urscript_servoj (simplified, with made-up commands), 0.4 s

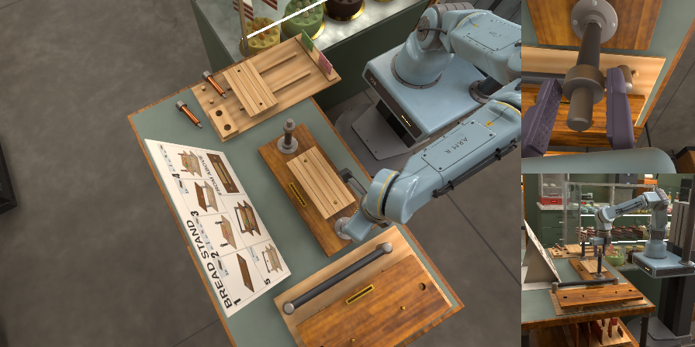R joints -63 52 -57 79 -111 -86 100, 556 322 153, 0 0 -100, -95 -31 0, 41. Torso joints 523. Base. Camera 799 329 853, -11 -30 -95, -87 49 -5
servoj([-1.0940, 0.9072, -0.9956, 1.3814, -1.9406, -1.5019, 1.7401])
rq_move(110)
set_torso([0.523])
set_base([0.000, 0.000, 0.0000])

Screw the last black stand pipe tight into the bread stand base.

servoj([-1.0334, 0.8715, -0.9068, 1.3757, -2.0342, -1.4533, 0.9490])
set_base([0.000, 0.000, -0.0001])
